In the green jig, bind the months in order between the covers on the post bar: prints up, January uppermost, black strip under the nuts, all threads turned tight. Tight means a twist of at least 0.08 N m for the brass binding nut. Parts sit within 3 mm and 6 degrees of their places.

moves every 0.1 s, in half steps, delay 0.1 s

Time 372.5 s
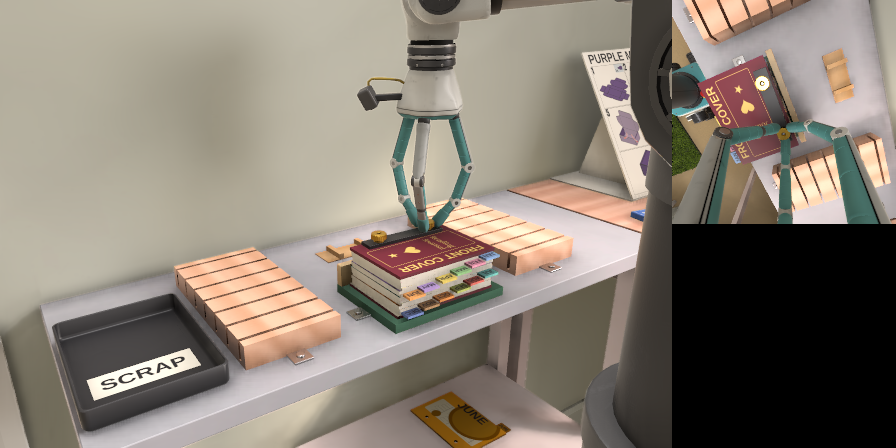C521 R530570437500600500536500593013t500487699i511504699m489509699e615485405

R500498496500544500500t501527489i463493483m526467482
R500498496500548500500t501527489i463494483
R501498497500548500500t501526489i462495483m525465482
R501498497500540500500t500513495i482495493m515485493
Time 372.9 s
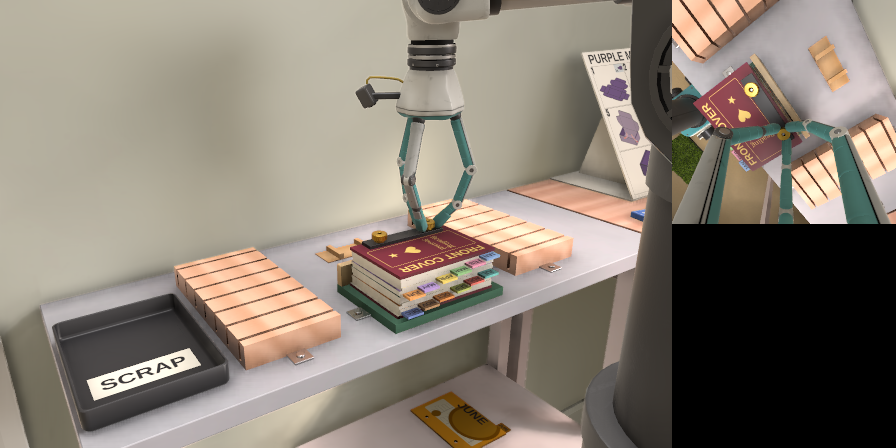C521 R530570437500600499557500582013t500488699i511502698m491511699e615486405

Rt500500501i500501500m499499500
R502498495500512500500t500499500i503503501m499499500
Rt500499500i502504501m497499500
Rt500498499i501503500m497499500
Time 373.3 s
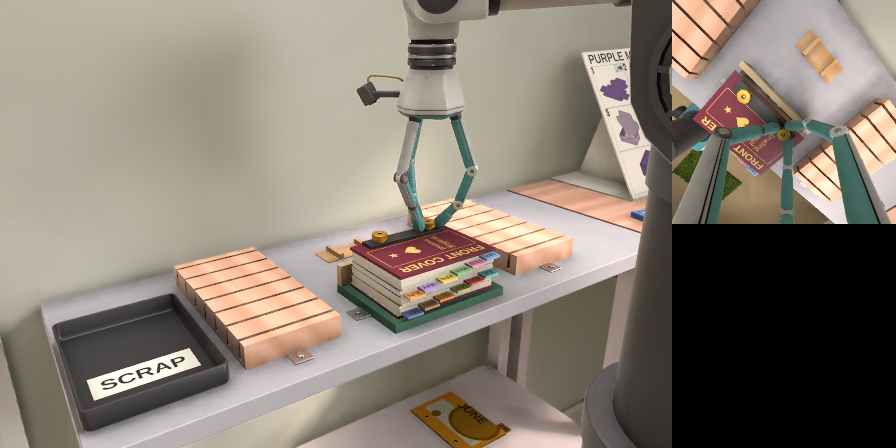C521 R530569437500600499568501573017t500485699i513502699m490513699e615487404

Rt500498500i501503500m497500500
Rt500491500i508507500m491502500
Ri509509500m489502500
Ri507507500m492501500
